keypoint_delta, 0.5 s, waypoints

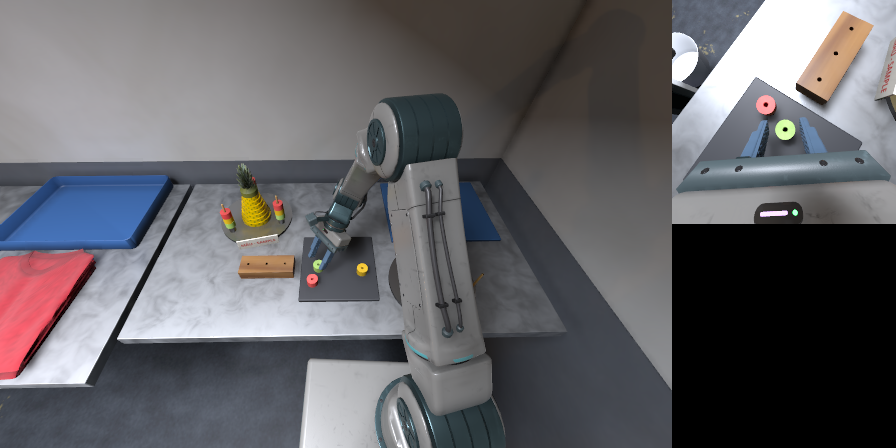R -53 654 445, -39 87 -31, -62 0 79, 44. Base. Camera 715, 0 75 67, 100 0 0

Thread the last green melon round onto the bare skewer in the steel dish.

R502528502 B500500500
